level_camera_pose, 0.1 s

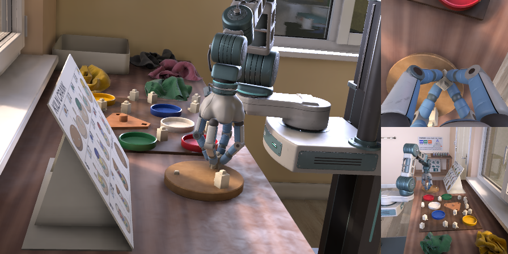R 107 457 1208, 0 100 0, 91 0 -42, 18, tips 0 -19 157, 19 0 157, 0 18 158, -19 0 157. Camera 509, 3 31 95, 100 -9 0
R527614552500600500591500458018t500500500i500500500m500500500r500500500

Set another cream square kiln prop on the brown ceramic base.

R527614552500600500591500458014t500499500i501500500m500501500r500500501
